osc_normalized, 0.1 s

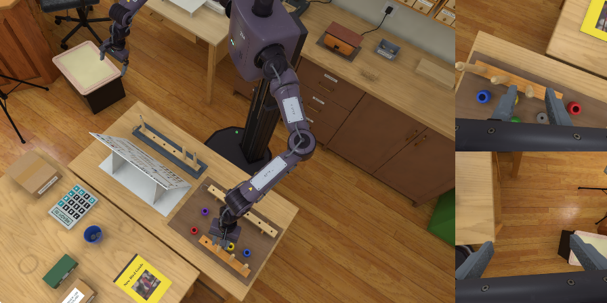R 633 -281 1112, 34 -3 -94, 57 -78 24, 110. L 456 667 1038, 23 26 -94, 75 -66 0, 40. Base. Camera 641 887 2326, -25 -40 -88, -92 38 9

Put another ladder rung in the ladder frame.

[0.000, 0.000, 0.000, 0.000, 0.000, 0.000, -1.00, 0.000, 0.004, -0.012, 0.003, 0.000, 0.005, 0.28, 0.000, 0.000, 0.000]
